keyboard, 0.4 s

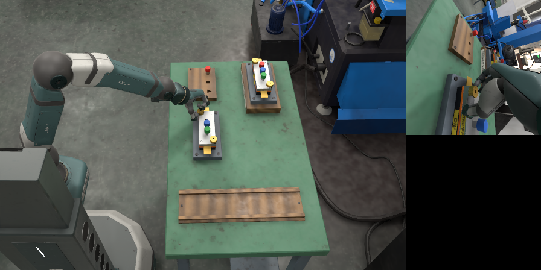R 4 1113 934, 35 91 -22, 54 0 84, 15, tips 17 26 107, 17 68 107, 6 44 74. Base. Camera 1171, 1 80 60, 100 -1 0

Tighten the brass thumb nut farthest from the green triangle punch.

> x15 thumb 0 10 -4 index 2 -12 -5 middle 0 0 -2
